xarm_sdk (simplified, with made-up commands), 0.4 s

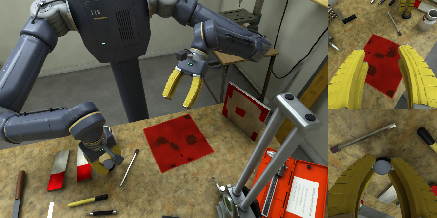R 554 -123 944, 0 0 -100, 51 -86 0, 27. L 472 151 1089, 46 -58 -67, -77 -64 3, 61. Camera 921 23 1549, -68 12 -72, 25 97 -7
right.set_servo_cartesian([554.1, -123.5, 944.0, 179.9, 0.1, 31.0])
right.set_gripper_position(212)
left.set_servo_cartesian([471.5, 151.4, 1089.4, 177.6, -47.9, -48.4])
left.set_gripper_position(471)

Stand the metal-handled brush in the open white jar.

right.set_servo_cartesian([568.3, -115.0, 943.3, 179.9, 0.2, 13.9])
right.set_gripper_position(156)
left.set_servo_cartesian([486.4, 220.4, 1111.1, 177.7, -40.4, -32.4])
left.set_gripper_position(348)
